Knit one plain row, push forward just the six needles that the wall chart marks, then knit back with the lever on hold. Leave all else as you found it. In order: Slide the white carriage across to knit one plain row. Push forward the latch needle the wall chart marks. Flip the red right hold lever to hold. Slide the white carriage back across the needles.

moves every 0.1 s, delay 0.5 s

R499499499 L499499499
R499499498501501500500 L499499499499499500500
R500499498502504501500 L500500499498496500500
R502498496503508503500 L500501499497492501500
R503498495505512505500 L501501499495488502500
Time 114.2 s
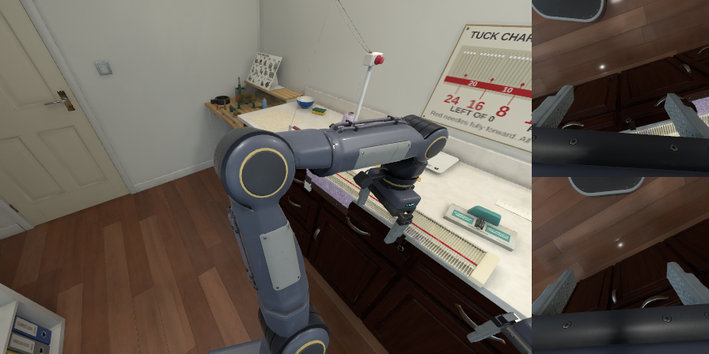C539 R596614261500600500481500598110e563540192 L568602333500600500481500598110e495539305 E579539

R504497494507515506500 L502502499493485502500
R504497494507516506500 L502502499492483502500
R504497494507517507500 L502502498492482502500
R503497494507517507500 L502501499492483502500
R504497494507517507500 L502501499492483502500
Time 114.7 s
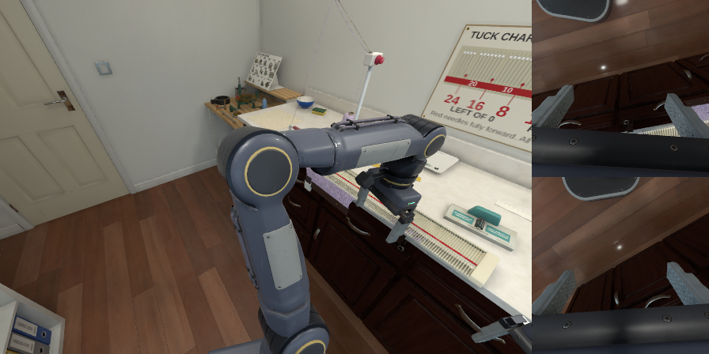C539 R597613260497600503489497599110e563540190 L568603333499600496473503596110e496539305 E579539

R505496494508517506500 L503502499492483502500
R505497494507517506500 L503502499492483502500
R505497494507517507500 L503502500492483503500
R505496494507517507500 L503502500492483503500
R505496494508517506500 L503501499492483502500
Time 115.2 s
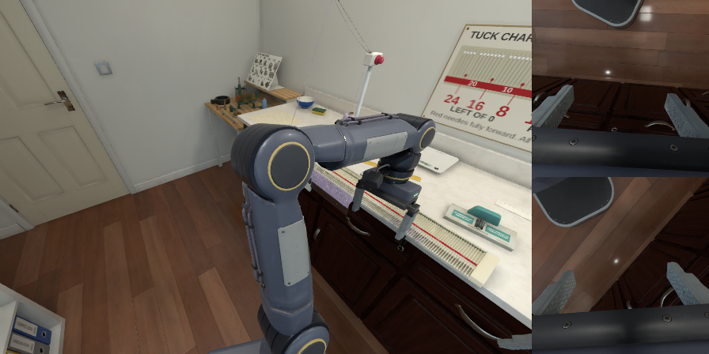C539 R599612258488598518520485597110e563540184 L570604333499598481445515582110e501538307 E579539

R505496494507516506500 L503501499493483502500
R506497494507517507500 L503501499492482502500
R507496495507517507500 L504502500492482502500
R506496494507516506500 L504502500492483502500
R506496494508516506500 L504501500492483502500
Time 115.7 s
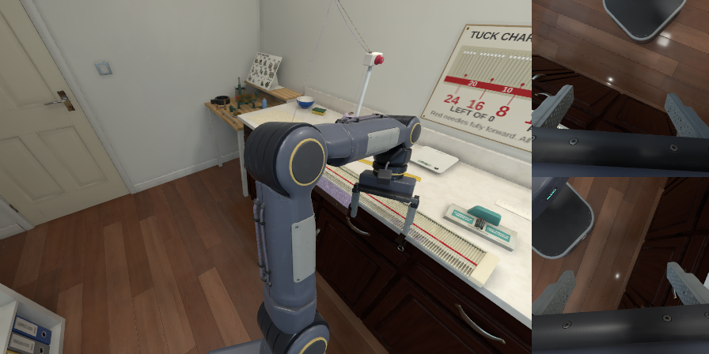C539 R602611255485593535551477583110e561539178 L572606334502594467422522558110e506539309 E579539

R506496494508517506500 L504501500492483502500
R506496494507517506500 L504501500492483502500
R506496494507517507500 L504502500493483502500
R507496493507516507500 L504502501493483502500
R507496493507516506500 L503501501493484502500
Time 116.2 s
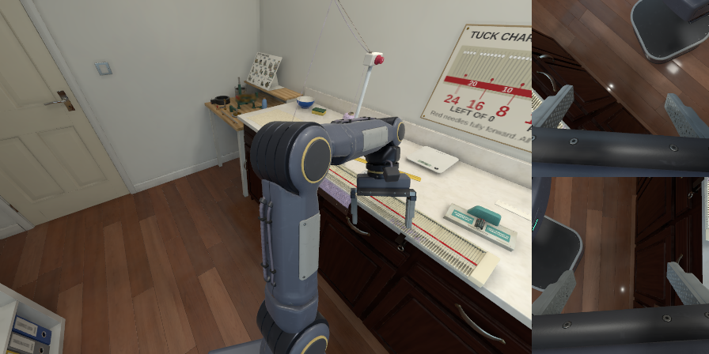C539 R606609253487585551576475560110e558539172 L574607334511589456407525527110e508539311 E579539

R505497495505513505500 L503500500494487501500
R503498497504509503500 L502500500496491501500
R501499498502505502500 L501500500497495500500
R500499498
L499499499500500500500
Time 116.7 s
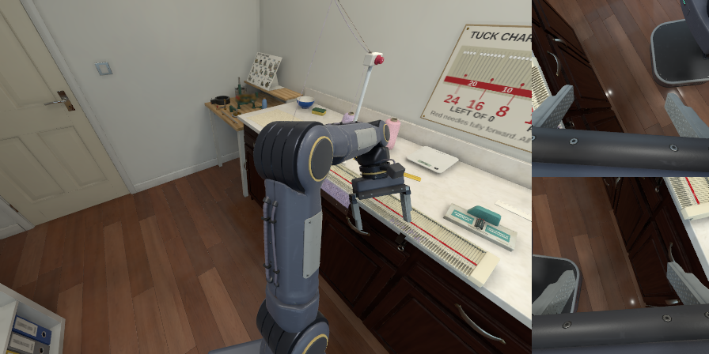C539 R610607250495577564593480531110e554538167 L577608335523583449403523493110e509539312 E579539

hold
hold
hold
L498499499
R498499499 L497499498
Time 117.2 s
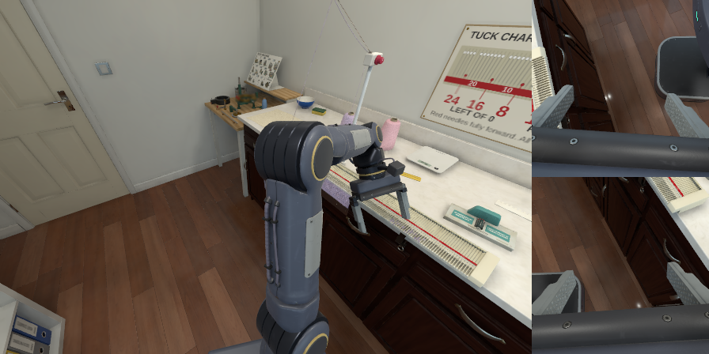C539 R611607249500573568597483519110e552538164 L578608335528580447404521481110e509539312 E579539

R498499498
R498499498
hold
hold
hold
B499505502
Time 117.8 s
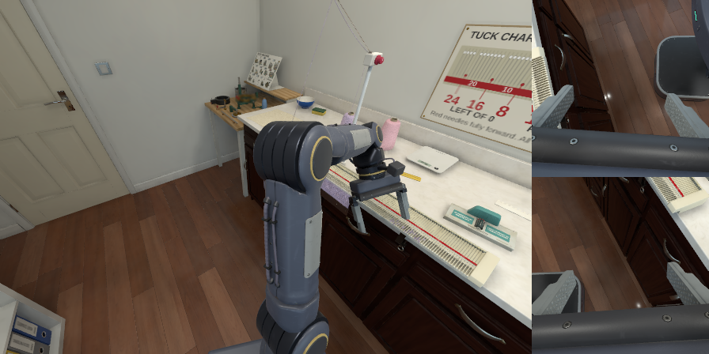C539 R611606249500573568597483519110e552538164 L577608335528580447404521481110e509539312 E579539

B497512506
L498499501 B495521510
B493528513
R498499502 B491535516
B489543520
B487549523
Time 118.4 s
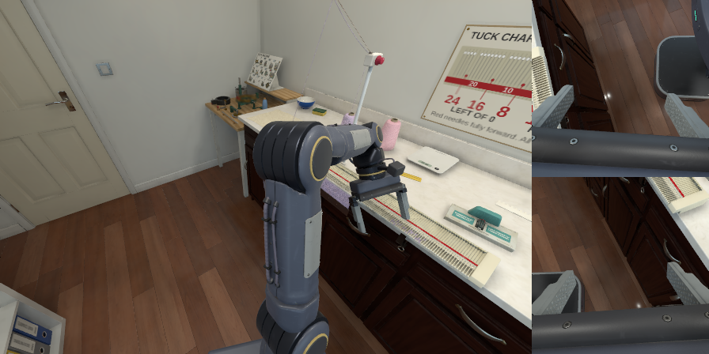C538 R611606249499573568597483519110e551538164 L577608335528580447404521481110e509539312 E579539

B486555526
B484560529
B483565531
B482567532
B481571533
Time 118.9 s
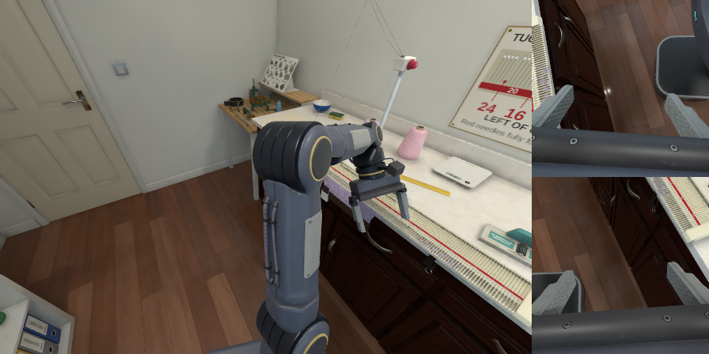C538 R611606249499573568597483519110e552538162 L577608335528580447404521481110e510539310 E579539

B481571533
B481572534
B481570533
B481570533
B482567532
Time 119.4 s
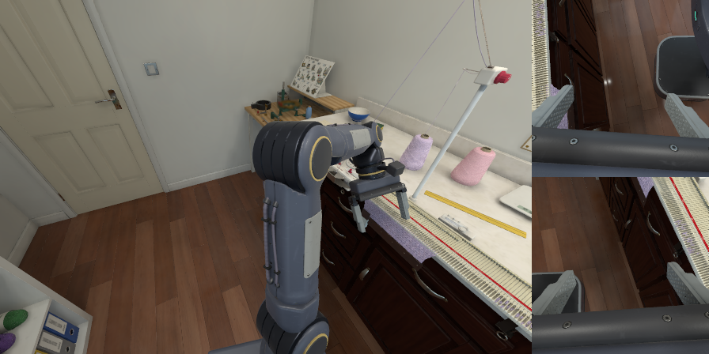C539 R611606249499573568597483519110e552538160 L577608335528580447404521481110e511539308 E579539

B483564530
B485558527
B486554526
B488547522
B490541519
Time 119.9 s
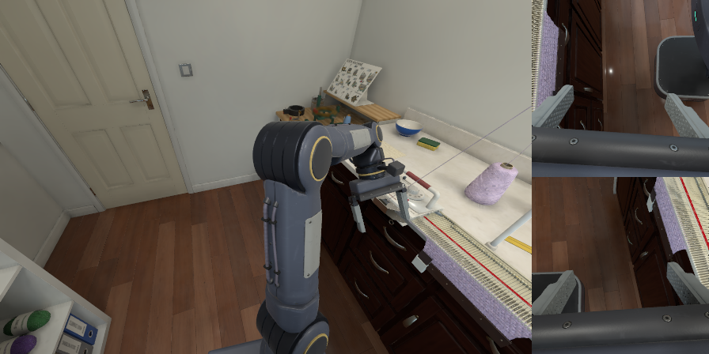C539 R611606249499573568597483519110e552538160 L577608335528580447404521481110e511539308 E579539

B491534516
B493526513
B496518509
B498510504
B503503501
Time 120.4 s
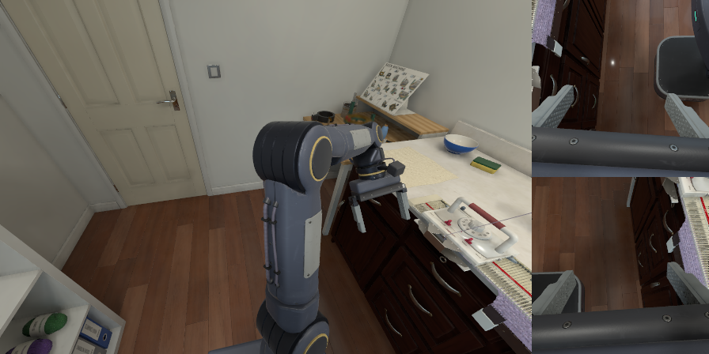C539 R611606249499573568597483519110e552538161 L578608335528580447404521481110e510539309 E579539

B513500500
B527499500
B540500500
B551500500
B559500500
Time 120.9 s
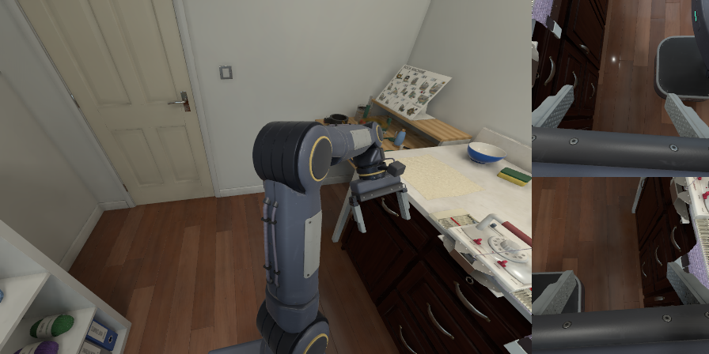C539 R611606248500573568597483519110e552538163 L578608334528580447404521481110e509539311 E579539

B562500500
B562500500
B561500500
B552500500
B543500500
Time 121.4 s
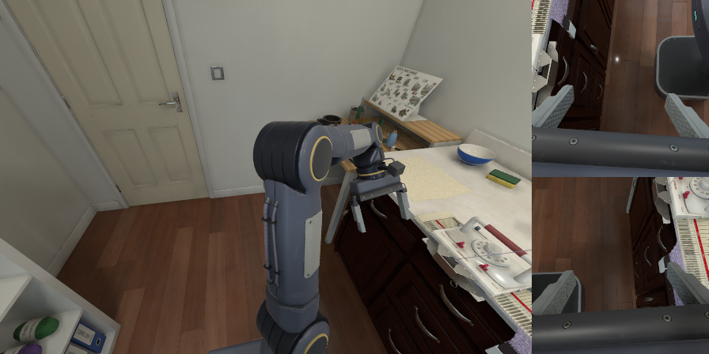C539 R611606249500573568597483519110e549538164 L578608335528580447404521481110e507539311 E579539

B529500500
B515500500
hold
hold
hold
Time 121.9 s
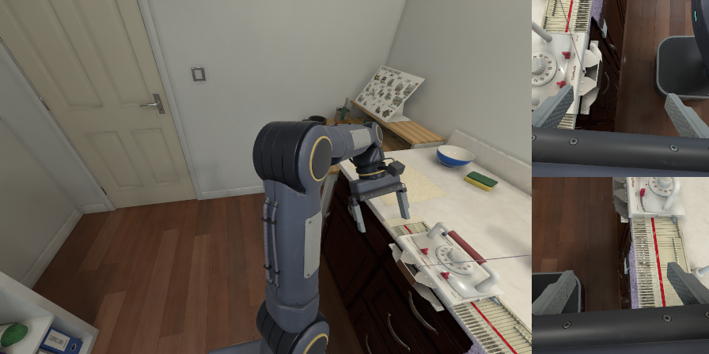C539 R610607249499573568597483519110e548538164 L577608335528580447404520481110e506539311 E579539

hold
hold
hold
hold
E497500
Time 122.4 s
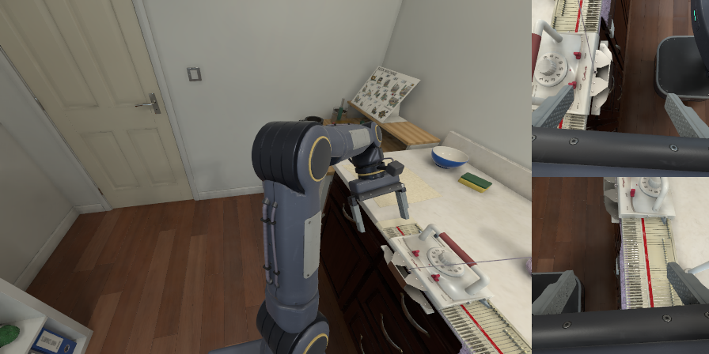C539 R610606249500573568597483519110e551538164 L577608335528580447404521481110e509539311 E579539

E481499
E455498
E422497
E390496
E364495
E347494
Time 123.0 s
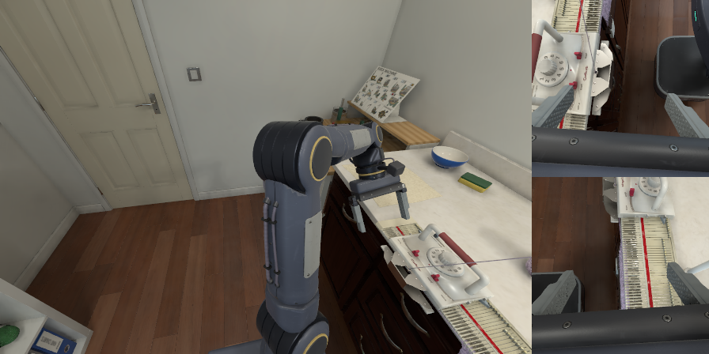C539 R611606249499573568597483519110e552538164 L577608335528580447404521481110e509539312 E579539

E340493
E345493
E358494
E381495
E413497
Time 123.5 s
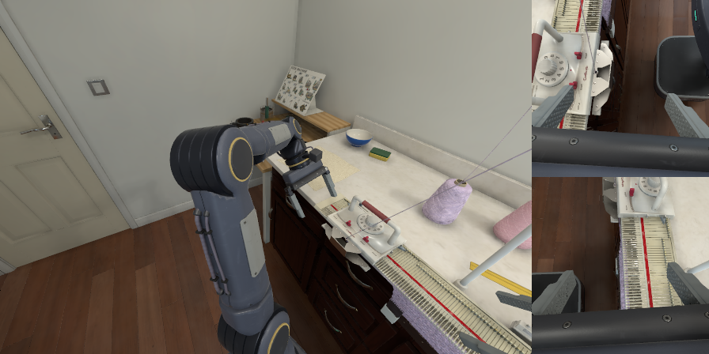C538 R593607291473573562581483556110e573539190 L529608357547580462419521444110e475540308 E556538

E448498
hold
hold
hold
hold
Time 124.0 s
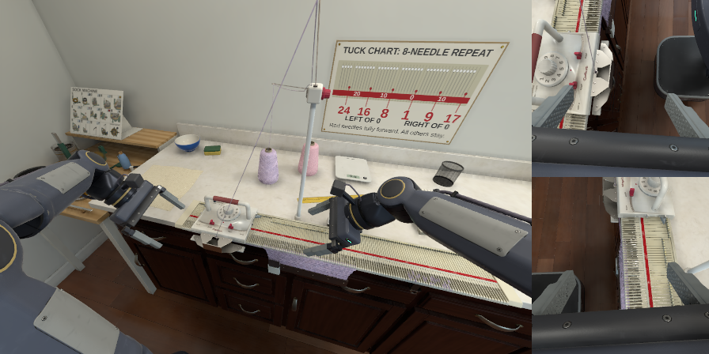C536 R521607338437573524517483597110e578539253 L428609338559580507483521404110e425540266 E510536

hold
hold
R494499502500500500496
R486498506500500500486
R472496512500500499500
R462495517500501499478
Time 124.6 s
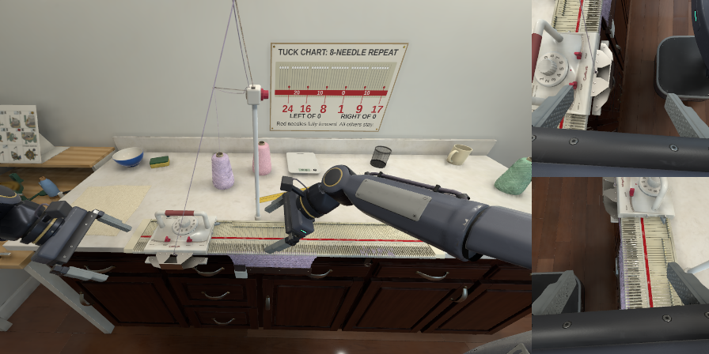C535 R500608340433573512499483599110e572539266 L410609324557580517501521402110e420540252 E500535

R455496520
R453497521501500499488
R452498521501500499500
R452498521501501499489
R453501521
R452504521500501500488
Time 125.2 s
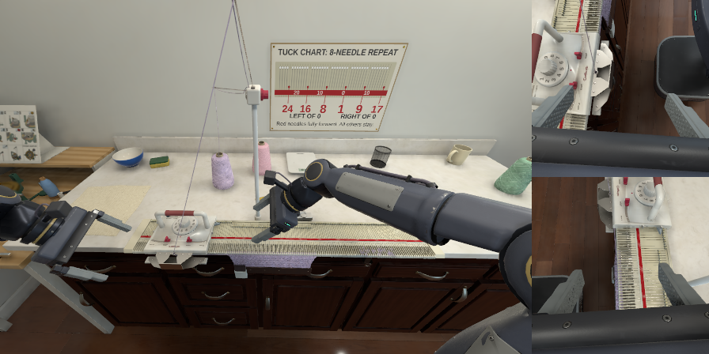C535 R490606345434574512500484599084e567540273 L410609324557580517501521402110e420540252 E500535

R453508520500501499500
R453510519501501499489
R455515518
R457520516501501500494
R459527514
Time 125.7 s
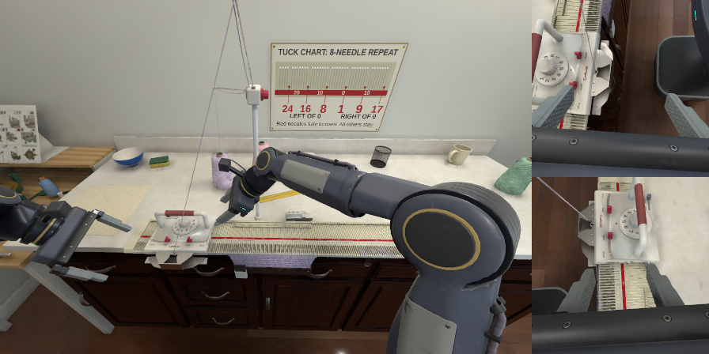C535 R464606356436576513500483599061e549544288 L410609323557580517501521402110e420540252 E500535

R464529511500501499500
R473527508
R481521505
R489515503
R493510502
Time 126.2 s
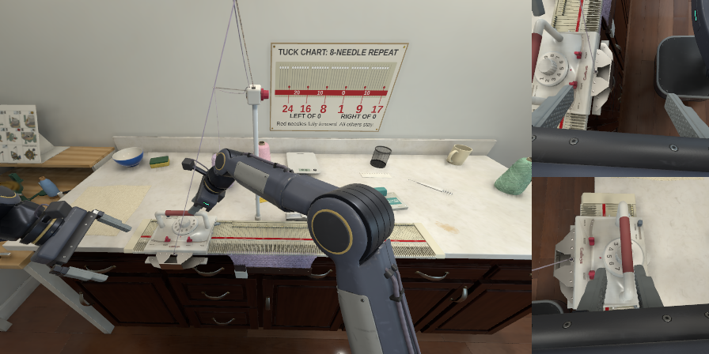C535 R440613366437577514500483599032e527556300 L410609323557580517501521402110e420540252 E500535

R497505500
hold
R501500499
R501499499501500500468
hold
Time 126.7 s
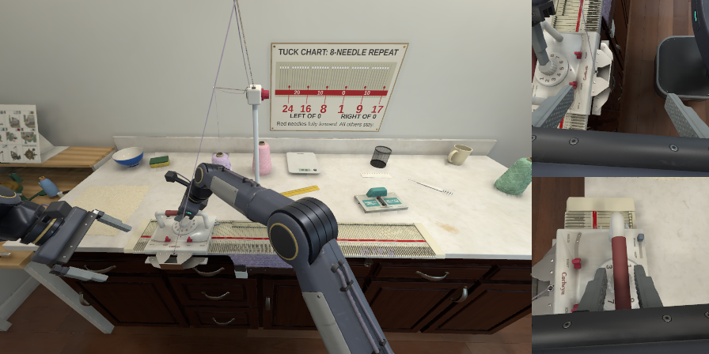C535 R426626371438578514501483599032e515567305 L410609323557580517501521402110e420540251 E500535

hold
hold
hold
hold
hold
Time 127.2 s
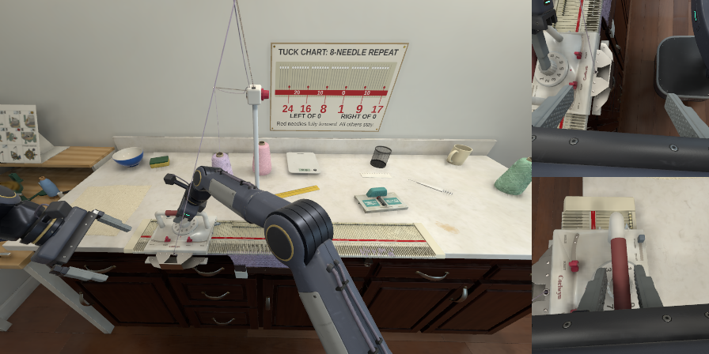C535 R425628371438577514501483598032e514568306 L410609323557580517501521402110e420540251 E500535

hold
R504499498
R509499498
R517499498
R524499498
R529499498
R531499498
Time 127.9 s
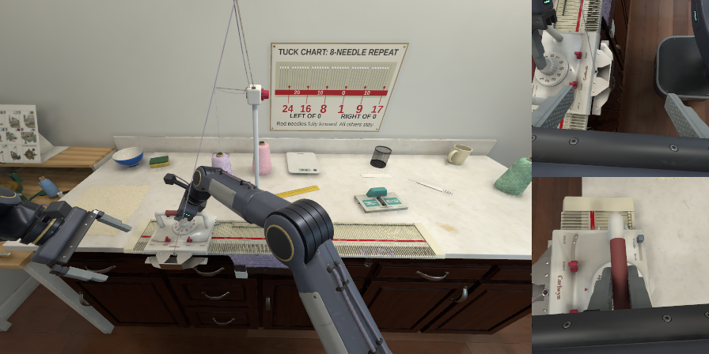C535 R425628371438577515501482598017e514568306 L410609323557580517501521402110e420540251 E500535

R532499498
R531499498
R531499498
R531499498
R531499498
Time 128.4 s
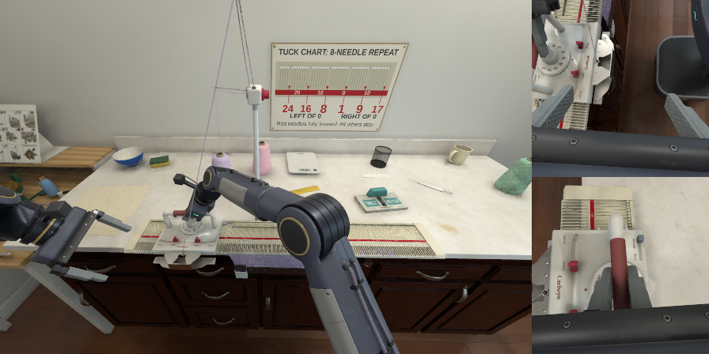C535 R433628371438577515501482598017e521564305 L410609323557580517501521402110e420540251 E500535

R530499498
R531499498
R531499498
R531499498
R531499498
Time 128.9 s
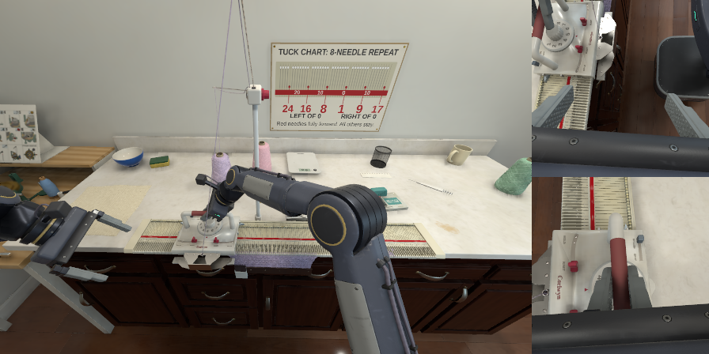C535 R448628371438577515501482598017e532558304 L410609323557580517501521402110e420540251 E500535

R531499498
R531499498
R532499498
R532499498
R532499498
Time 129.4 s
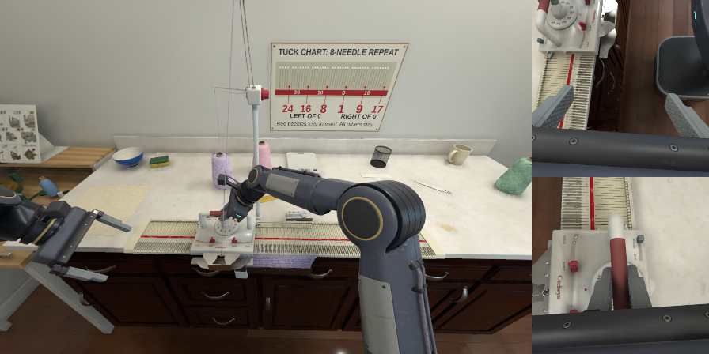C535 R463628370438577515501482598017e543554302 L410609323557580517501521402110e420540251 E500535

R533499498
R534499498
R534500498
R534500498
R534500498
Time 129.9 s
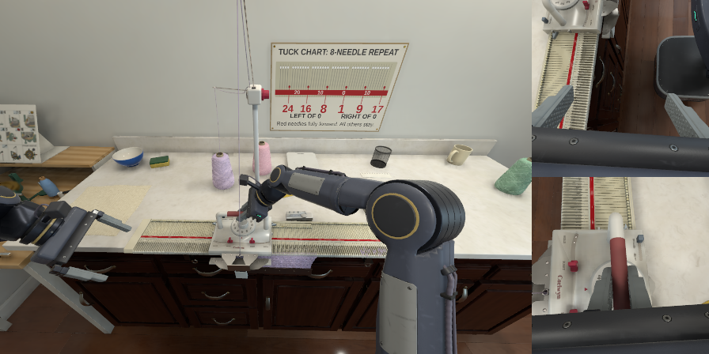C535 R478627370438577515501482598016e553551300 L410609323557580517501521402110e420540251 E500535

R533500498
R533500498
R534499498
R535499498499500499500
R535499498
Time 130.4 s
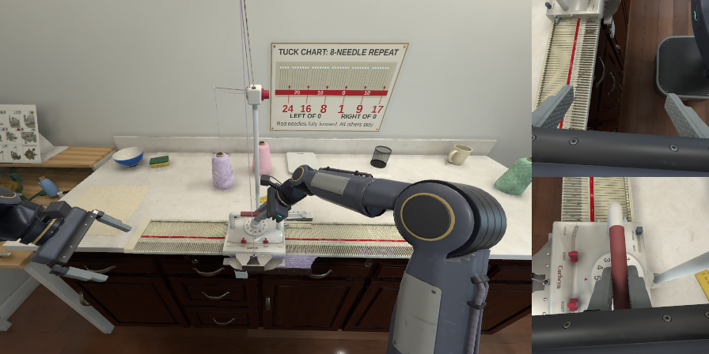C535 R493627370438577515501483598016e561550297 L410609323557580517501521402110e420540251 E500535

R534500498
R534500498
R534500498 L502499500
R534500498 L508498503
R533500498 L516496507499500499500
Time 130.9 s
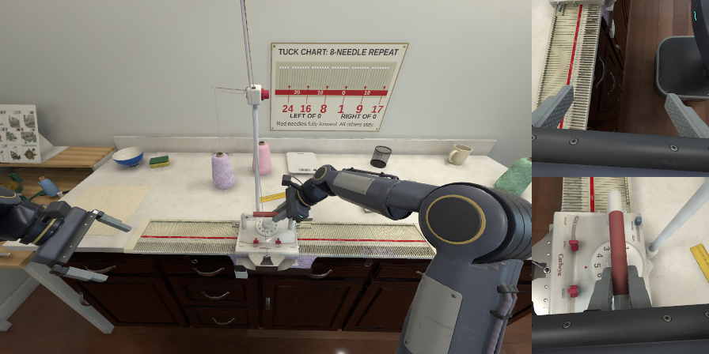C535 R508627370438577515501482598017e568549293 L410609323557580517501521402110e420540251 E500535

R535500498 L528494513497500498500
R535500498 L538494520496501497500
R535500498 L545495525496501497500
R534500498 L547498526497501497500
R534500498 L548501525497501497500
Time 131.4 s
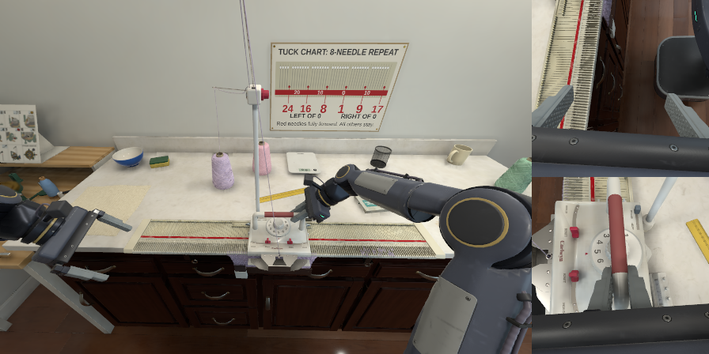C535 R523627369438577514501483599017e574549291 L411609324557580517501521402110e420540251 E500535

R534500498 L548504525496500497500
R535500498 L548508525496500496500
R535500498 L547513525496501496500
R535500498 L544517524497501497500
R534500498 L542521523497500497500
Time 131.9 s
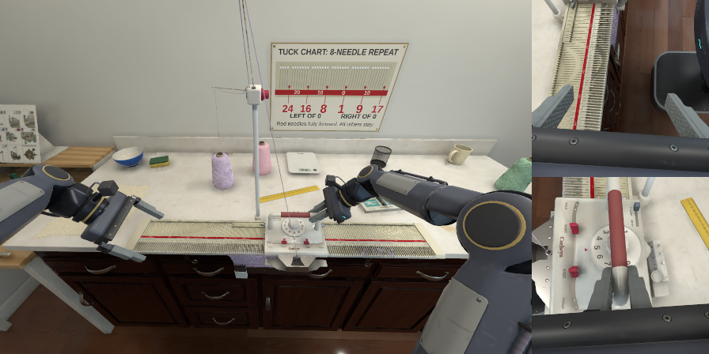C535 R538627369438577515501482598017e578550289 L430607335561578511500514401110e419541257 E500535

R534500498 L541526522497500496500
R534500498 L538530520496501496500
R534500498 L533532518497501497500
R533500498 L529532516498500498500
R530500498 L522527512
